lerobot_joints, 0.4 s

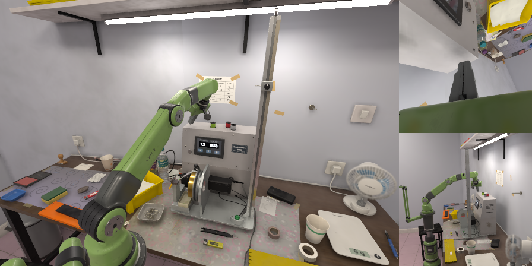R joints -30 49 33 -3 111 -112, 420 385 384, -17 52 -84, -95 -32 0, 0. Camera 45 -399 666, 45 82 -36, 88 -48 0
{"j1.pos": -29.6, "j2.pos": 49.1, "j3.pos": 32.8, "j4.pos": -3.3, "j5.pos": 110.6, "j6.pos": -112.3, "grip.pos": 0}

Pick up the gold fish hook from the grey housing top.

{"j1.pos": -30.7, "j2.pos": 44.6, "j3.pos": 35.8, "j4.pos": -8.0, "j5.pos": 92.5, "j6.pos": -69.2, "grip.pos": 0}
